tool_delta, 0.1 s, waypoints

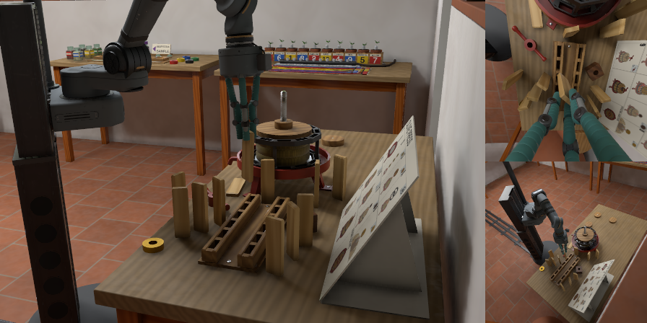R 3 324 1154, 6 99 -12, 88 1 48, 19. Base. Camera 556, -1 32 95, 100 2 0

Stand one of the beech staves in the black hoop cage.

R544596453489499436489 B500500500
